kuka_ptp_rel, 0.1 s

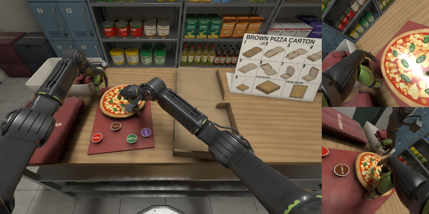R joints 50 -1 -51 73 39 -56 -1, 554 148 71, 13 18 -97, 59 78 22, 72, tips 15 -12 123, 15 105 123, 6 44 74, -10 40 66, -21 39 60. L joints 63 24 -36 45 43 -71 -1, 673 301 67, -17 2 -98, -98 11 17, 42, tips 19 -7 125, 22 -84 125, 7 -44 74, -10 -41 66, -21 -39 60. Torso joints 431. Base. Head 0 49. Camera 103 2 577, 66 0 -75, 0 -100 0

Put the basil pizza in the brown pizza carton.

R: PTP_REL {A1 -0.06, A2 0.19, A3 -0.71, A4 -0.61, A5 0.27, A6 1.03, A7 0.02}
R: GRIP(72.0)
L: PTP_REL {A1 -0.43, A2 -0.16, A3 -0.02, A4 -0.29, A5 -0.09, A6 0.64, A7 -0.07}
L: GRIP(41.6)
